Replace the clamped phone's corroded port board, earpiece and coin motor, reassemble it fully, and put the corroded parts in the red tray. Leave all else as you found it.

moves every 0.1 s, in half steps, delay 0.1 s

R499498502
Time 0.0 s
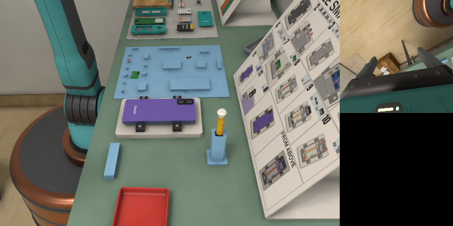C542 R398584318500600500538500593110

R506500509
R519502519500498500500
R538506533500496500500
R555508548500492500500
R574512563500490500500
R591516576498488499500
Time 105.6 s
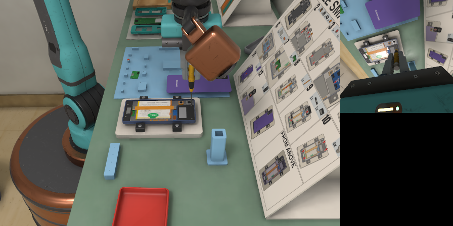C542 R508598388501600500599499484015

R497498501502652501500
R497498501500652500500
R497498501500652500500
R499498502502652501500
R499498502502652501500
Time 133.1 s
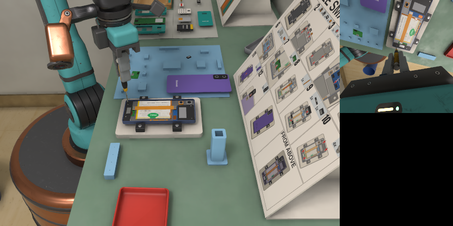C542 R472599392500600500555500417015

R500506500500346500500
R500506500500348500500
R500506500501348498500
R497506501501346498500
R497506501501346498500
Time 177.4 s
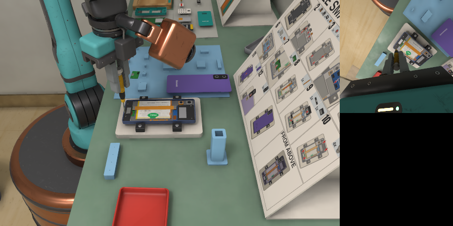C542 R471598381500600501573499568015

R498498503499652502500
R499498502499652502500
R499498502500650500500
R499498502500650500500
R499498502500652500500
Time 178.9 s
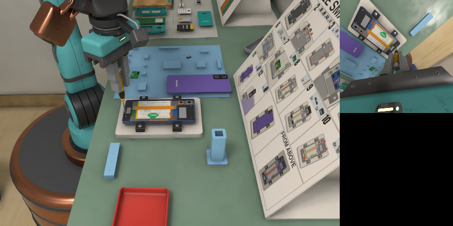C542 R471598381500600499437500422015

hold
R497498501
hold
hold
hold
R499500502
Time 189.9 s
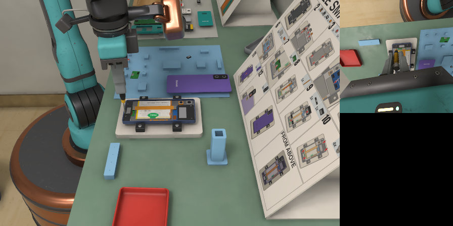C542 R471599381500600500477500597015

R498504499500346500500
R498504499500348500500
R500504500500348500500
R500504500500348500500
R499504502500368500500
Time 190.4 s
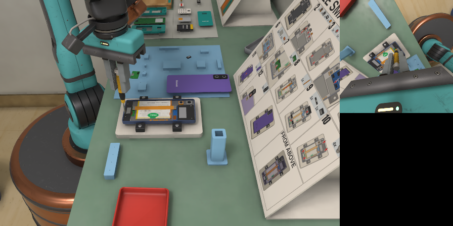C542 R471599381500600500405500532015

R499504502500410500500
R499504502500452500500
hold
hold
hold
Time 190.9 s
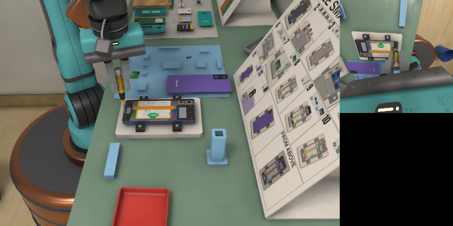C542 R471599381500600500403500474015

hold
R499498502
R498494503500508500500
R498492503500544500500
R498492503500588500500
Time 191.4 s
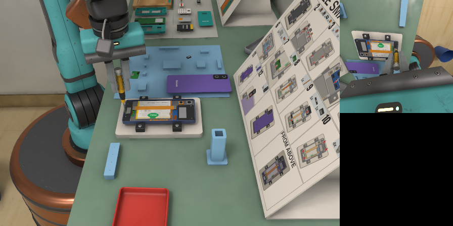C542 R471599381500600500403500475015

R499494502500624500500
R499496502500642500500
R499498502500648500500
R497498501500650500500
R497498501499652497500
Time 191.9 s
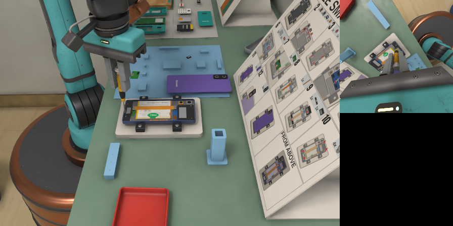C542 R471598381499600500416499554015

R497498501498652499500
R499498502498652499500
R499498502500652500500
R500498500498652499500
R500498500498652499500
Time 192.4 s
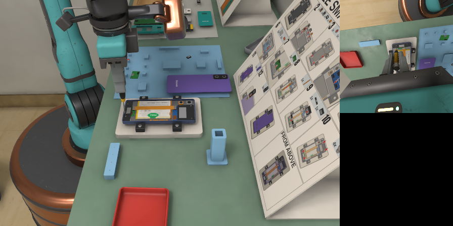C542 R471598381499600501501499600015

R499498502498652499500
R499498502498652499500
R497498501500652500500
R497498501500652500500
R497498501500652500500
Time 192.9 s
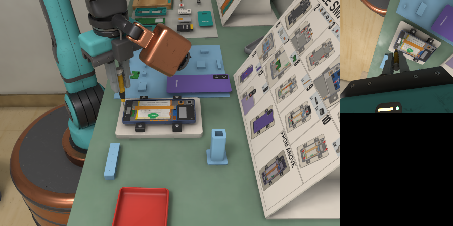C542 R471598381500600500586500552015

R499498502499650502500
R499498502499650502500
R499498502499650502500
R499498502500652500500
R497498501500652500500
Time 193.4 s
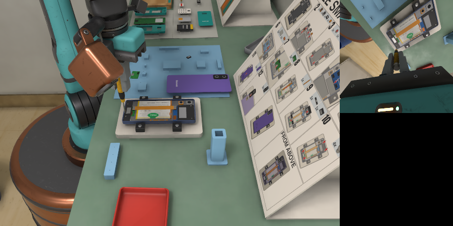C542 R471598381500600500589500455015

R497498501500652500500
R497498501502652501500
R499498502502652501500
R499498502502652501500
R499498502500652500500
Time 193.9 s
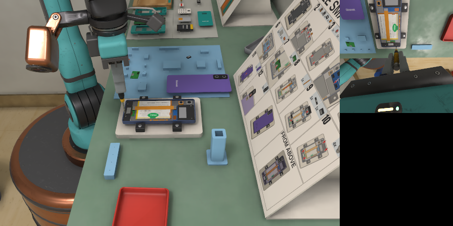C542 R471598381500600500509500400015

R499498502500652500500
R499498502500632500500
R499498502500588500500
hold
hold
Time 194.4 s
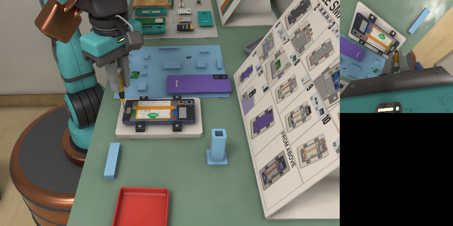C542 R471598381500600500431499428015

R497498501501506498500
hold
hold
R499498502500500500500
hold
hold
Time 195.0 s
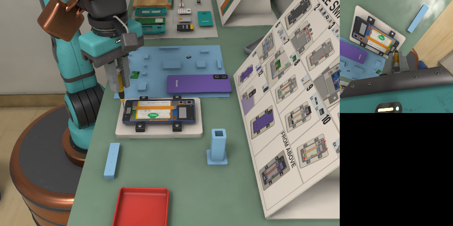C542 R471598381500600500428500431015

R499502502
R499506502
R499508502500480500500
R499506502500438500500
R499502502500396500500
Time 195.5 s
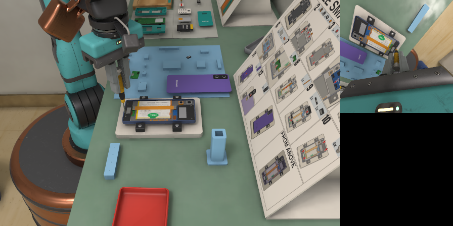C542 R471599381500600500429500430015

R500502500500366500500
R500502500500352500500
R499502502500348500500
R499502502498348499500
R499502502498348499500
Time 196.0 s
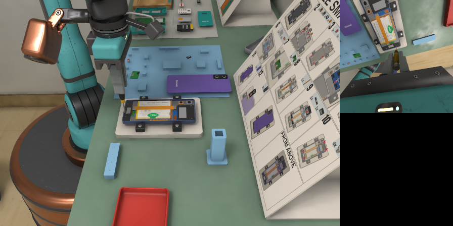C542 R471599381500600501501501400015

R499502502498348499500
R499502502500346500500
R499502502500346500500
R497502501501346498500
R497502501501348498500
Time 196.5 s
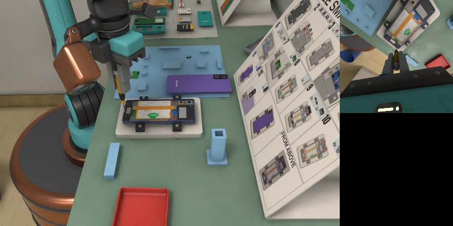C542 R472599381499600500585501448015

R497502501501348498500
R499502502501348498500
R498502503501346498500
R498502503501346498500
R496502502501346498500
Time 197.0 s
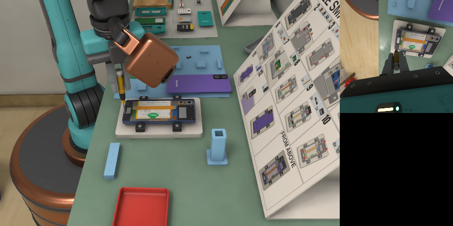C542 R472599381499600500590501545015

R497502501501348498500
R497502501501348498500
R497502501500348500500
R499502502500346500500
R499502502502346501500
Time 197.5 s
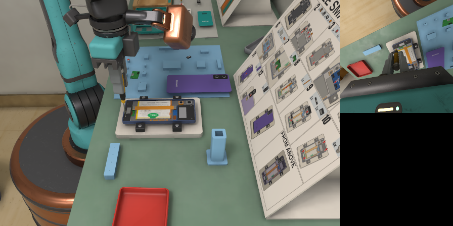C542 R471599381500600500510500600015

R497502501502346501500
R497502501502348501500
R497502501502348501500
R497502501502348501500
R499502502500348500500
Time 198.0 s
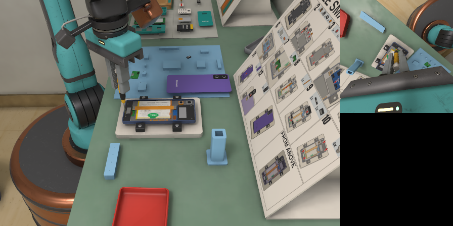C542 R471599381500600500421500561015

R499502502500350500500
R499502502499382502500
hold
hold
R497502501500488500500
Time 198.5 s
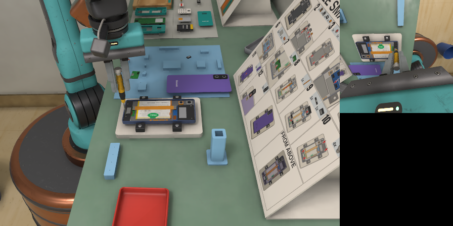C542 R471599381500600500402500478015

hold
hold
hold
R497494501
R499484502
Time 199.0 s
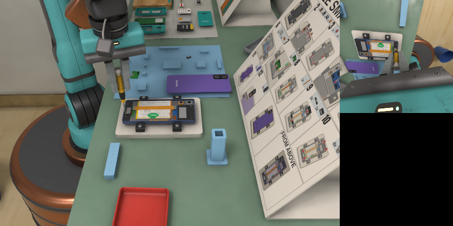C542 R471599381500600500404500473015

R501472498500502500500
R509464496500506500500
R526464485500514500500
R548466473500522500500
R572470460500530500500
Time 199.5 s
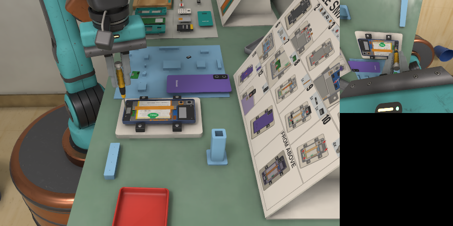C542 R473595380500600500403500476015

R590470450500538500500
R604470443500542500500
R611470440501546498500
R617468439499546497500
R618470437499548497500
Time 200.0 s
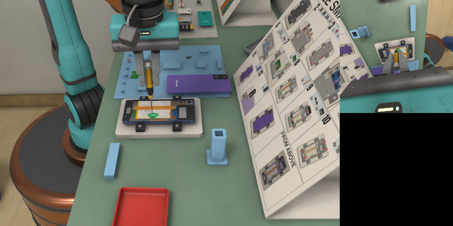C542 R489589371499600500400499500015

R617472439498546499500
R611478440498544499500
R600488447499540497500
R583500455499534497500
R557514470499524497500
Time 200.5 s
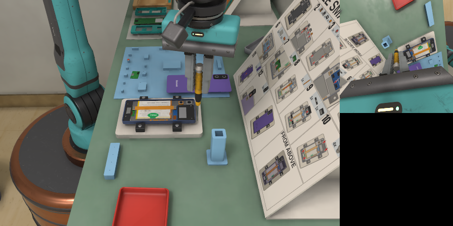C542 R511585359499600500405499530015

R534528484500516500500
R515550495
R504566500
R501570503
R499564502
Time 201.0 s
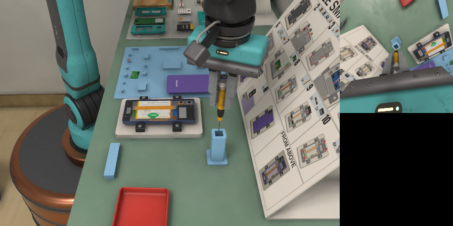C542 R519591355499600500409499541015

R498556503
R498550503
R498542503
R499530502
hold
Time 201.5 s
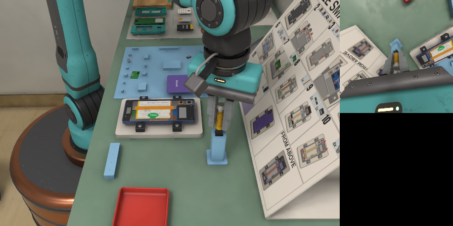C542 R519603355499600500409499541015

R499506502498500499518
hold
hold
hold
hold
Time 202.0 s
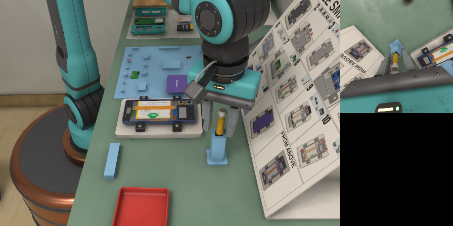C542 R519605355500600500409500541033

hold
R499466502
R499434502
R499404502
R498396503
R497410505500506500500
R490432508500518500500
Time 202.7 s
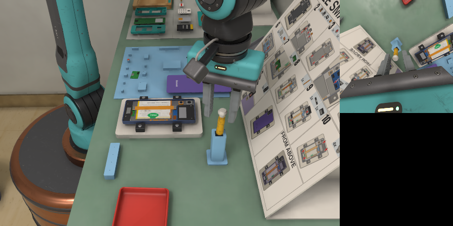C542 R519594355500600500409500541033

R471464520500546500500
R449492532500576500489
R432514545498602499500
R421526550498616499500
R418532552498624499500
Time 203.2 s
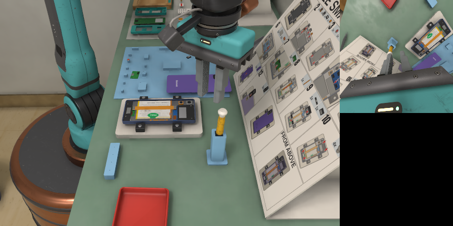C542 R513587358500600500426500568022

R418536552498626499500
R418538552498626499500
R418538552498626499500
R417536554497626501500
R418536552497626501500
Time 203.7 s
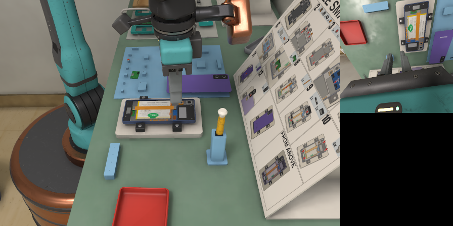C542 R498594368500600499500501600022

R417536554497626501500
R418536552497626501500
R418538552497626501500
R421540550499626502500
R430548544499622502500
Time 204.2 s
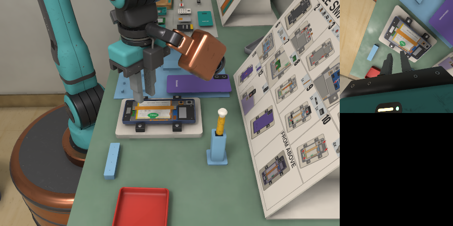C542 R482602377499600499575502566022

R443554535501612503500
R462556523501586503500
R480550513499558502500
R491534506499532502500
hold
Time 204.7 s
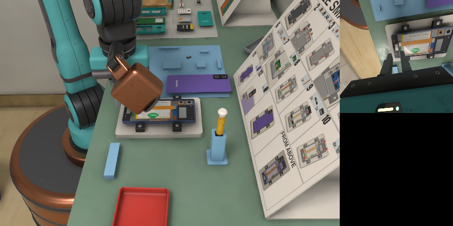C542 R472612384497600500600503503022

hold
hold
hold
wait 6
R499510502
R499520502
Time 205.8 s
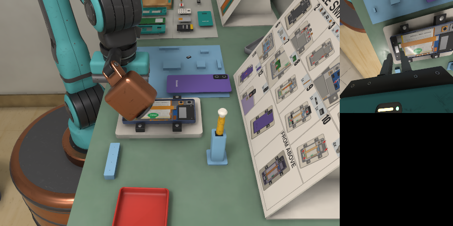C542 R472614384496600500600504497022

R499526502500498500500
R497522501
R497514501
hold
hold
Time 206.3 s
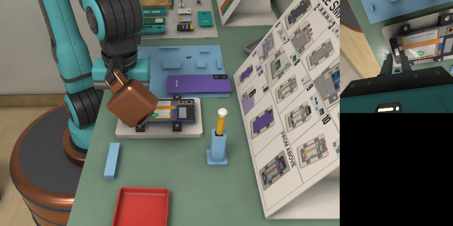C542 R472618384496600500600504498022

hold
R499500502500500500493
R502500501
hold
hold
R499498502499500494500
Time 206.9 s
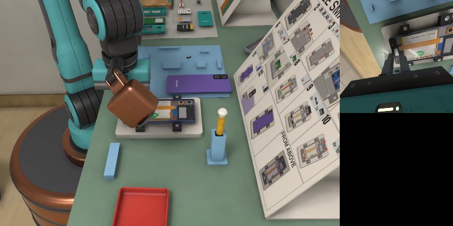C542 R472619384496600500600504498017

R499498502499500490500
R499498502500500486500
R499498502500500486500
R499498502500500488500
R499498502500500493500
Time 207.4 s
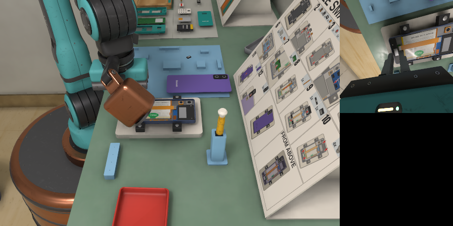C542 R472618384502600500600498498017

hold
R499498502499500497504
hold
hold
R497498501500500500500
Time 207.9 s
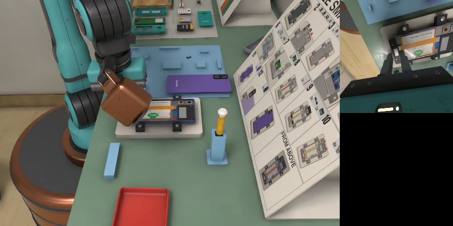C542 R472618384506600500600494498021

hold
R497494501
R499492502501500503500
R499488502500500512500
R502488501500500519500
R502490501500500519500
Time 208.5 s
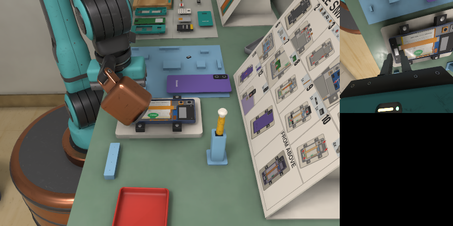C542 R472618384504600500600496498021

hold
hold
hold
hold
R500498500500500500496
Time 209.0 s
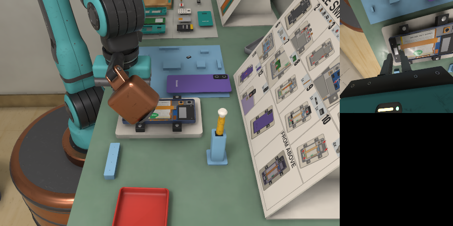C542 R472617384496600500600504498021

hold
hold
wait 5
R496500502
R496504502
R498508503
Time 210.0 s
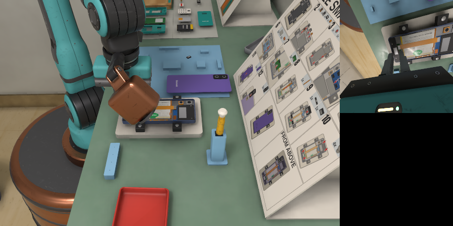C542 R472617384496600500600504498017

R499510502
hold
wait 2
R500502500500500500496
hold
hold
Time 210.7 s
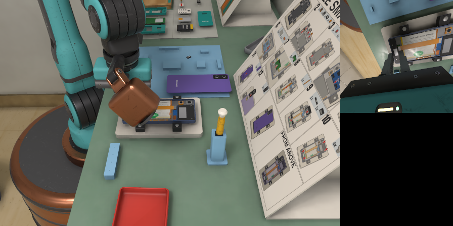C542 R472618384496600500600504498017

R497502501
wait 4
R499500502
R499498502
R499496502
R497492501
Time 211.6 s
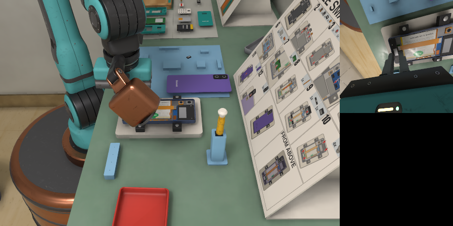C542 R472618384496600500600504498015

R497484501
R497476501
R499478502
R499484502
hold
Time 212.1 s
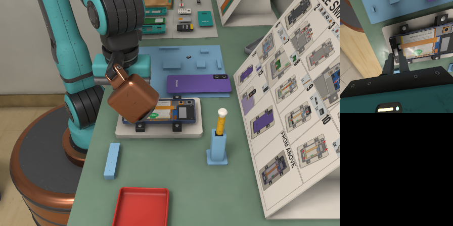C542 R472615384496600500600504498015

hold
hold
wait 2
R511498512
R525498525
R544498542
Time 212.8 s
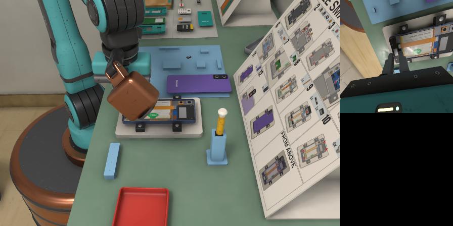C542 R472615384496600500600504498015

R561498557
R581498574
R596498588
R605498599
R611498605
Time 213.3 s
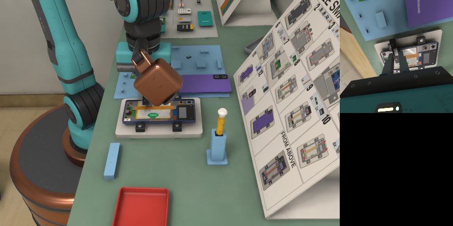C542 R484615395495600500600505498015

R613498606
R614498607
R614500607502500497500
R616500608
R613500606
